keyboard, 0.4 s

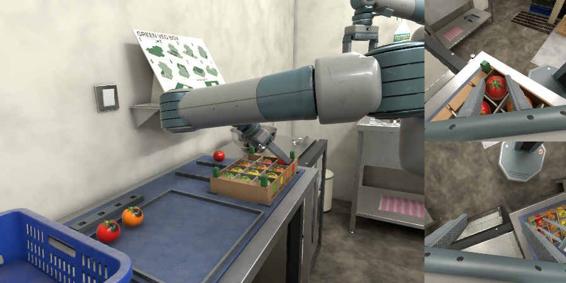R 549 25 1044, 0 100 0, -89 0 -45, 128. L 258 326 982, 70 70 15, 22 -1 -98, 46. Base. Camera 405, -1 24 97, 100 5 0

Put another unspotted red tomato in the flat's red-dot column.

L> f1 z10
